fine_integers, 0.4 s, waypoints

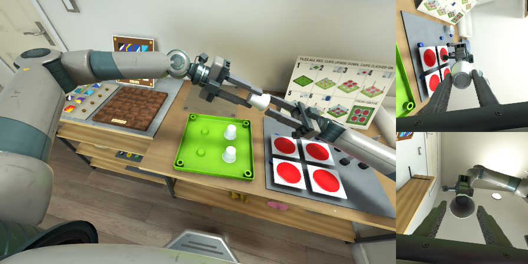R 560 -151 260, 1 94 34, -100 1 0, 68. L 560 -95 278, 0 -94 -34, 1 -34 94, 44. Base. Camera 132 12 587, 63 11 -77, 17 -99 0
55995,-15093,26003,-9387,9522,13516,6785,56028,-9524,27825,19213,52,-85,4438,0,0,0

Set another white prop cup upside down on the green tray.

58870,-23927,24342,-12182,12276,11981,6785,57825,-3292,23717,22925,12,1,4379,1,4,4
